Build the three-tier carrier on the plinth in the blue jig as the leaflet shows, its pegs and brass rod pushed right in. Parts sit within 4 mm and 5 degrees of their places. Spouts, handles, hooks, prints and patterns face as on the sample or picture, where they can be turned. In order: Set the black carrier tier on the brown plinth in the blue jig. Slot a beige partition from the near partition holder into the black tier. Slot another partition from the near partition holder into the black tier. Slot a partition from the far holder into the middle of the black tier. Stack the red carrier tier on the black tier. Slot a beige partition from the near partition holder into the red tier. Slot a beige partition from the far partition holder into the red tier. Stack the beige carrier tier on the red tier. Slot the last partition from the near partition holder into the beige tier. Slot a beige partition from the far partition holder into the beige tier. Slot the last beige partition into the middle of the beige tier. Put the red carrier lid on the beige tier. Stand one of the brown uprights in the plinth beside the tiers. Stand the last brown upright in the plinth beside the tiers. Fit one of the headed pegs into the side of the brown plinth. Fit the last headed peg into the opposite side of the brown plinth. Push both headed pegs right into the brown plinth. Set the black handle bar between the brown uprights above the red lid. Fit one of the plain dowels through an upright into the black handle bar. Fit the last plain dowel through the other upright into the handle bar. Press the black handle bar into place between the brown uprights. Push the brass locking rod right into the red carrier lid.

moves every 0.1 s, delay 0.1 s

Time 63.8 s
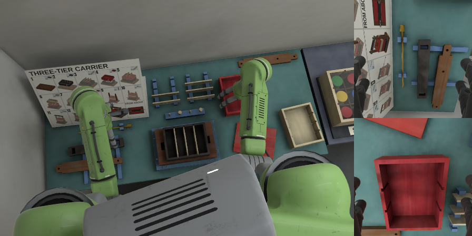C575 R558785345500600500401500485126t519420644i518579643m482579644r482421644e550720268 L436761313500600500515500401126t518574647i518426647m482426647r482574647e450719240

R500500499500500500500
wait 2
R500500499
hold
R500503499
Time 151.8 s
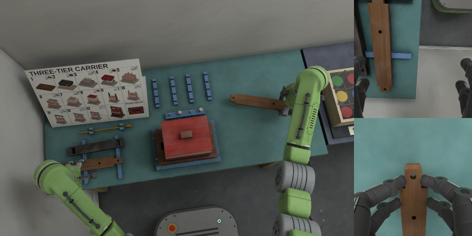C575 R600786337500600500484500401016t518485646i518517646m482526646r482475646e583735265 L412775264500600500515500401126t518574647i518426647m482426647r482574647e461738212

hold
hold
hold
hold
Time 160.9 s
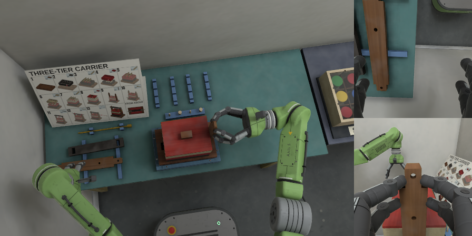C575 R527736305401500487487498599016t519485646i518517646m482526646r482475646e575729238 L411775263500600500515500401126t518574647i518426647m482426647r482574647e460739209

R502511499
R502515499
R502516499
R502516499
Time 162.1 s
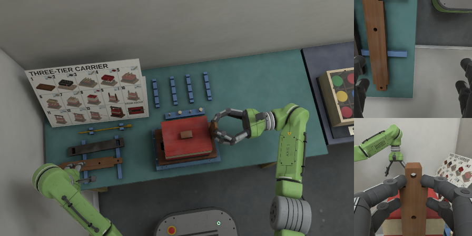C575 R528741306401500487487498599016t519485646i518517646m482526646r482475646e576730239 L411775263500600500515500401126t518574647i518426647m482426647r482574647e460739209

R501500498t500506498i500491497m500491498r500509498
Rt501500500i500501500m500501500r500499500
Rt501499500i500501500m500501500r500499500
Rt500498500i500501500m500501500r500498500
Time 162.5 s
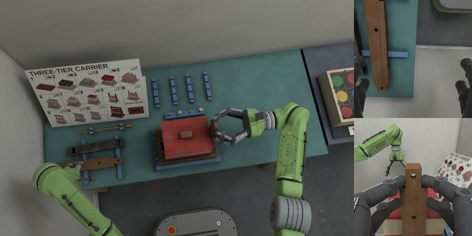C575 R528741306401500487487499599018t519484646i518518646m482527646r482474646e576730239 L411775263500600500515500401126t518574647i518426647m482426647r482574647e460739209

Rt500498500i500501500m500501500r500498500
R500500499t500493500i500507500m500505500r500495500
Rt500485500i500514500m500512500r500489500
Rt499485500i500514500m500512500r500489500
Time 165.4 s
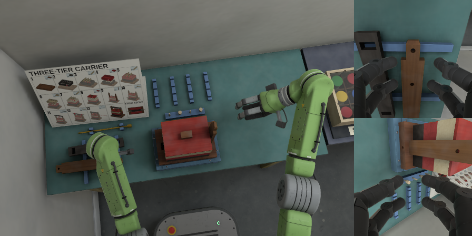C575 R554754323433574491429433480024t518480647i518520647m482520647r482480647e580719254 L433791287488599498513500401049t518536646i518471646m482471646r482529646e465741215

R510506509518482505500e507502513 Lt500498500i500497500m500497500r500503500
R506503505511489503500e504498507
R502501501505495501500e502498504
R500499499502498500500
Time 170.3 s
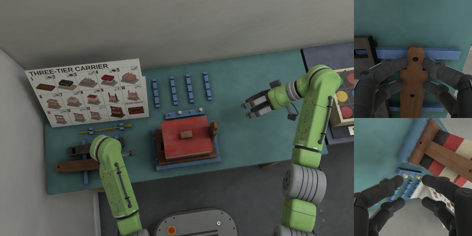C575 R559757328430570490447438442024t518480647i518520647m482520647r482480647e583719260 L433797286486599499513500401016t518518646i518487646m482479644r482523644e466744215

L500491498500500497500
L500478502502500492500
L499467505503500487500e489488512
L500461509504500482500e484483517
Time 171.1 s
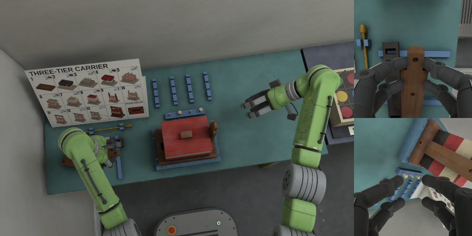C575 R559757328430570490447438442024t518480647i518520647m482520647r482480647e583719260 L435776292520598505512503401016t518518646i518487646m482480645r482523645e458732222

L504461512504501477500
L509464511504501476500
L514466509504500476500i500532482
Re500501501 L519469508504499477500e489481507
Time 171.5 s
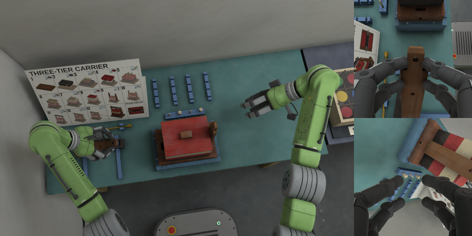C575 R559757328430570490447438442024t518480647i518520647m482520647r482480647e583719260 L437760298552584511512505401016t518518646i518487646m482480645r482523646e449717229

Re500502501 L523470507503499477500e492490506
L528473505502499476500
L531475504502499476500e500503502
Re500501502 L532475505502499477500e503514500
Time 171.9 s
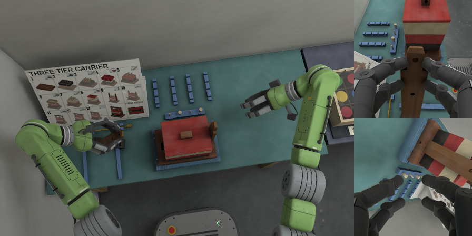C575 R559757328430570490447439442024t518480647i518520647m482520647r482480647e583720260 L447746302578561515516504401016t518518646i518487646m482479645r482523646e446711231

L534475504502499477500
L535476502502499477500
L535480500502499478500
L533488496501500484500
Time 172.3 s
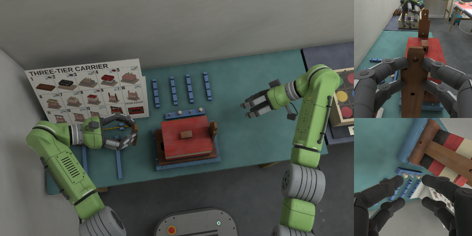C575 R559757328430570490447438442024t518480647i518520647m482520647r482480647e583720260 L462735304593531518518501402016t518518646i518487646m482479645r482523646e448715229

L529496493499502490500
L525501491498503494500
L520504490499502496500
L514503492499501498500
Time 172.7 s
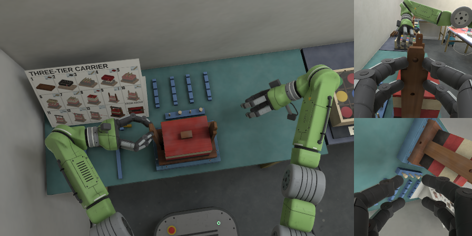C575 R559757328430570490447438442024t518480647i518520647m482520647r482480647e583720260 L475732302598515516516497401016t518518646i518487646m482479645r482523646e454718226

L509502494499501499500i500534480m500525490
L505501497
hold
hold
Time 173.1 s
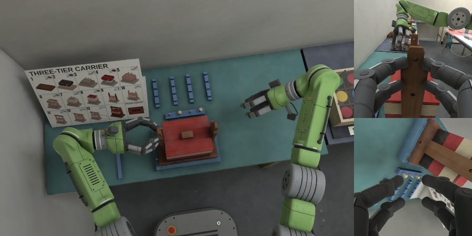C575 R559757328430570490447438442024t518480647i518520647m482520647r482480647e583720260 L479733299598514514515496401016t518519646i518487646m482479645r482523645e456719223

hold
L501501499501501500500
L500502499502501500500e499504503
Re500500501 L500504499e499508502
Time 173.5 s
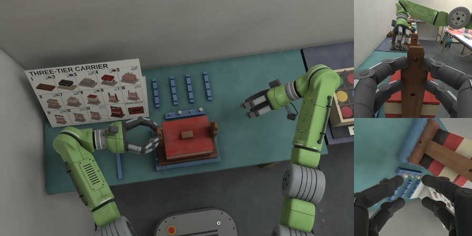C575 R559757328430570490447438442024t518480647i518520647m482520647r482480647e583720260 L479733300598515514514496401016t518518646i518487646m482480645r482523646e456719224

L500506499
L500506498
L500507498500500500500
L501508499
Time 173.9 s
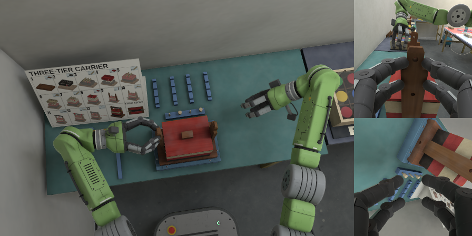C575 R559757328430570490447439442024t518480647i518520647m482520647r482480647e583720260 L479734300598515514514497401016t518518646i518487646m482480645r482523645e456721224

hold
hold
L501504499i500532482m500527488r500470487
L501500499
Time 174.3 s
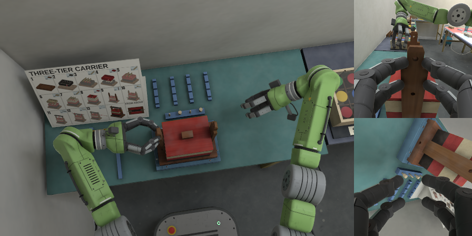C575 R559757328430570490447439442024t518480647i518520647m482520647r482480647e583720260 L479735300598515514514497401016t519518646i518487646m482480645r482523645e456721224

L500498499
L498497498
L498499498
L500503498
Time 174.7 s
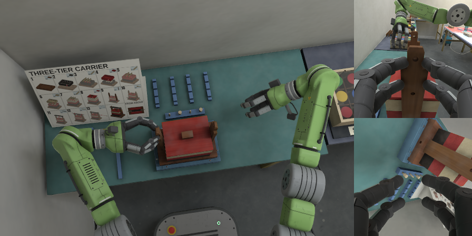C575 R559757328430570490447438442024t518480647i518520647m482520647r482480647e583720260 L478734300598516513514497401016t519518646i518487646m482480645r482523646e456721224

L501505498
L500507498
hold
hold
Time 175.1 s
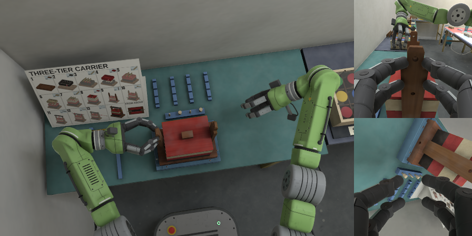C575 R559757327430570490447439442024t518480647i518520647m482520647r482480647e583720260 L478735299598515514514498401016t519518646i518487646m482480645r482523646e456721224

hold
L501503499
L502499499e501503500
Re500500501 L504497500e502506499
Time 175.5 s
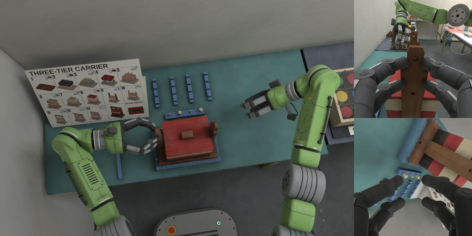C575 R559757328430570490447438442024t518480647i518520647m482520647r482480647e583720260 L478735299598515514514497401016t519518646i518487646m482480645r482523646e455721224

L506496499
L505499498
L503503498
L502506499
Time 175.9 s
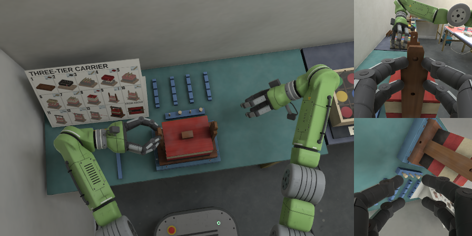C575 R559757328430570490447438442024t518480647i518520647m482520647r482480647e583720260 L480734300598516513514497401016t519518646i518486646m482480645r482523645e456722224

L502507499
hold
L501507500
hold
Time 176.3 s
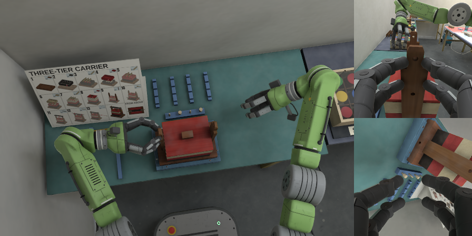C575 R559757328430570490447439442024t518480647i518520647m482520647r482480647e583720260 L480735299598516514514498401016t519518646i518486646m482480645r482523645e456723224

hold
L501504499
L501500499
L499498500
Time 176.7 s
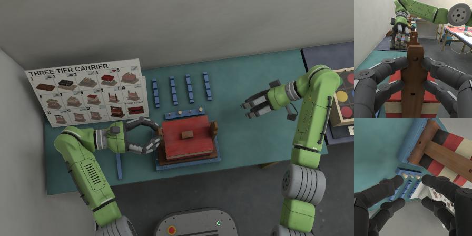C575 R559757328430570490447439442024t518480647i518520647m482520647r482480647e583720260 L480735300598516513514497401016t519518646i518486646m482480645r482523645e456723224

L498497501
L498499500
L500503499
L500506499
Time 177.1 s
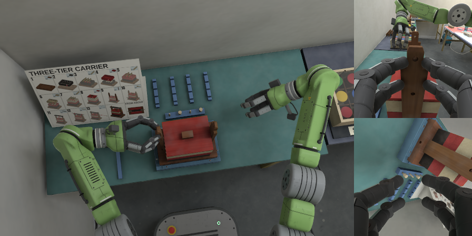C575 R559757328430570490447438442024t518480647i518520647m482520647r482480647e583720260 L479734300598516513514497401016t519518646i518486646m482480645r482523645e456722225

L501507499
hold
L501507500
hold
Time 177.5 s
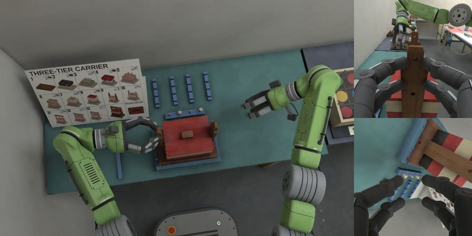C575 R559757327430570490447439442024t518480647i518520647m482520647r482480647e583720260 L479735300598515514514497401016t519518646i518486646m482480645r482523645e456723225

hold
L501503499
L501500498
L502497496
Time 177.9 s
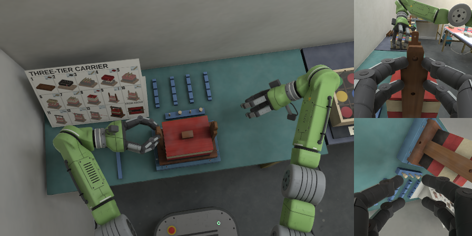C575 R559757328430570490447439442024t518480647i518520647m482520647r482480647e583720260 L479735300598516513514497401016t519518646i518486646m482480645r482523645e456722225

L502496494
L501499494
L501504495
L501506497
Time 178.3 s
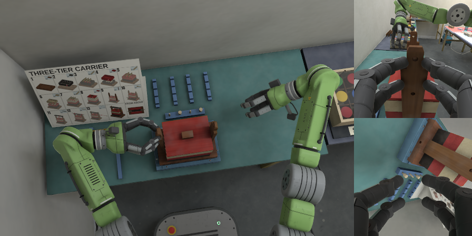C575 R559757328430570490447438442024t518480647i518520647m482520647r482480647e583720260 L479734299598516514514497401016t519518646i518486646m482480645r482523645e456722223

L501507498
hold
hold
L501503500
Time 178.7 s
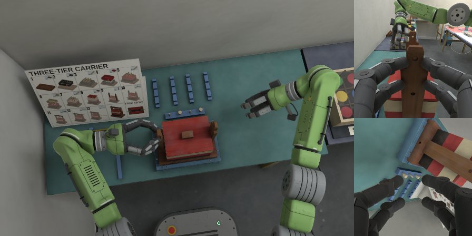C575 R559757328430570490447439442024t518480647i518520647m482520647r482480647e583720260 L479735299598515514514498401016t519518646i518486646m482480645r482523645e456723223

L501499499e500503501
Re500500501 L499497500e499505502
L496496501
L496499500
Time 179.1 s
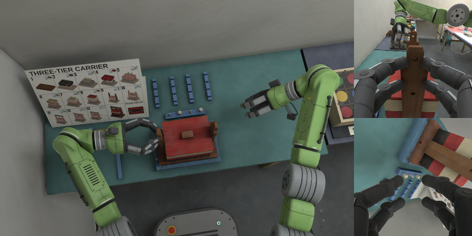C575 R559757328430570490447438442024t518480647i518520647m482520647r482480647e583720260 L479734299598516513514497401016t519518646i518486646m482480645r482523646e456724223

L498504499
L499506498
L500506499
hold
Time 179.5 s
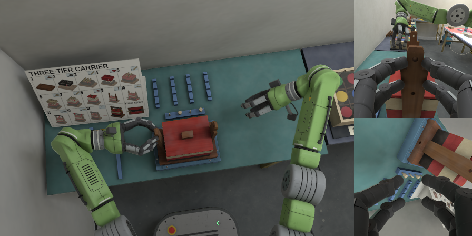C575 R559757328430570490447439442024t518480647i518520647m482520647r482480647e583720260 L478735299598515514514497401016t519518646i518486646m482480645r482523646e455724224

hold
hold
L501503499
L501499499
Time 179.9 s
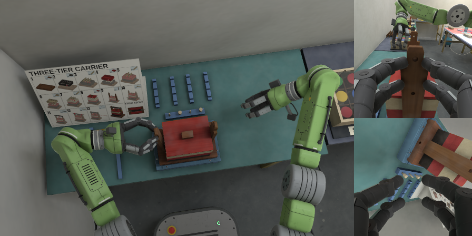C575 R559757328430570490447438442024t518480647i518520647m482520647r482480647e583720260 L478735299598515514514497401016t519518646i518486646m482480645r482523646e455724224

L503497499
L505495499
L507495499
L508498499
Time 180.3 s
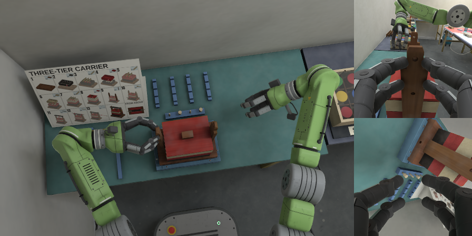C575 R559757328430570490447438442024t518480647i518520647m482520647r482480647e583720260 L479734300598516513514497401016t519518646i518486646m482480645r482523646e456724224

L506503499
L504506499
L502507499
L502507499
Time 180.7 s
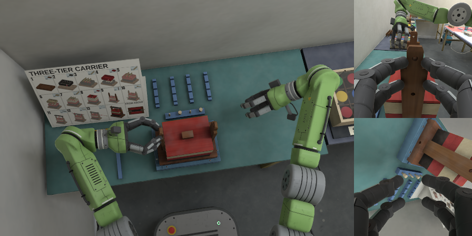C575 R559757328430570490447439442024t518480647i518520647m482520647r482480647e583720260 L481734300598516513514497401016t519518646i518486646m482480645r482523645e457724224

hold
L501507500
hold
hold
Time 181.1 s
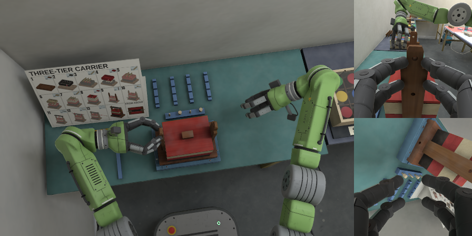C575 R559757328430570490447439442024t518480647i518520647m482520647r482480647e583720260 L481735300598516513514498401016t519518646i518486646m482480645r482523645e457724224

L501504499
L500501499
L499499499
L499496498501500500500
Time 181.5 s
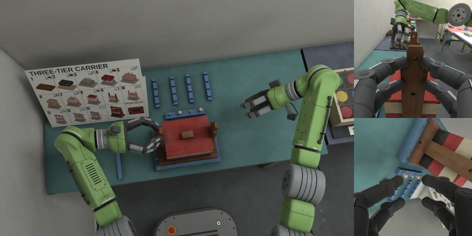C575 R559757328430570490447438442024t518480647i518520647m482520647r482480647e583720260 L480734300598516513514497401016t519518646i518486646m482480645r482523645e456724224

L498496498501500501500
L498497498501500502500
L498498498501500502500
L498499498501500502500
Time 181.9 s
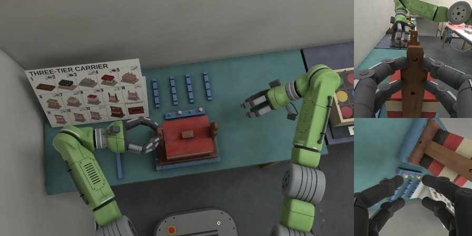C575 R559757328430570490447438442024t518480647i518520647m482520647r482480647e583720260 L480734300597519513514498401016t519518646i518486646m482480645r482523646e456723224

hold
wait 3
L500499498
L499499498
L499499498
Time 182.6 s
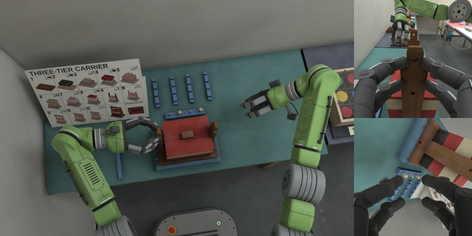C575 R559757328430570490447438442024t518480647i518520647m482520647r482480647e583720260 L479734299597520513514499401016t519518646i518486646m482480645r482523646e456723224

hold
hold
L501500499
L502501499e500504502
L502503499
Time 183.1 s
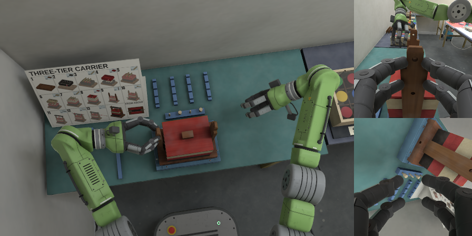C575 R559757328430570490447438442024t518480647i518520647m482520647r482480647e583720260 L479734299597520513514499401016t519518646i518486646m482480645r482523646e456723224

L501506499
L500506499
L499505499
L499504499500501500500
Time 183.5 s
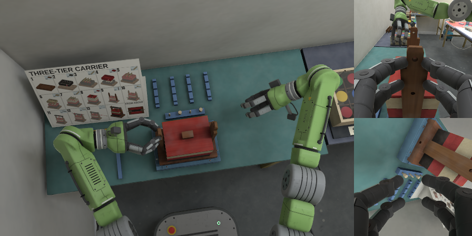C575 R559757328430570490447438442024t518480647i518520647m482520647r482480647e583720260 L480735300597520513514499401016t519518646i518486646m482480645r482523646e456724224

L500503499
L500502499500500500500
hold
L500502498
